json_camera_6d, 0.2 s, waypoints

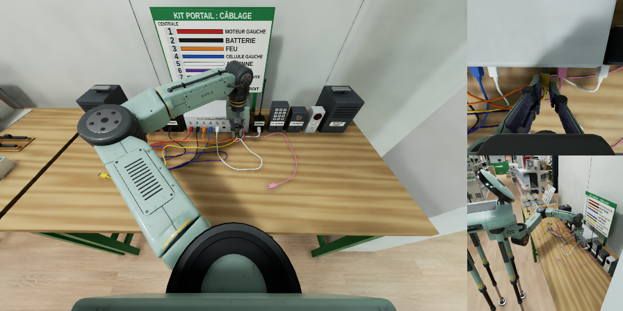R 15 -105 681, 0 57 82, 100 0 0, 14. Base. Head 0 50. Camera 505, 0 -64 -77
{"arm": {"position": [0.015, -0.105, 0.681], "rotation": [0.004, -0.821, 0.571, 1.000, 0.003, -0.003], "gripper": 0.014}, "base": [0.000, 0.000, 0.000], "head": [0.001, 0.878]}

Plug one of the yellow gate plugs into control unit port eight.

{"arm": {"position": [0.015, -0.110, 0.685], "rotation": [0.003, -0.822, 0.569, 1.000, 0.003, -0.002], "gripper": 0.000}, "base": [0.000, 0.000, 0.000], "head": [0.001, 0.878]}
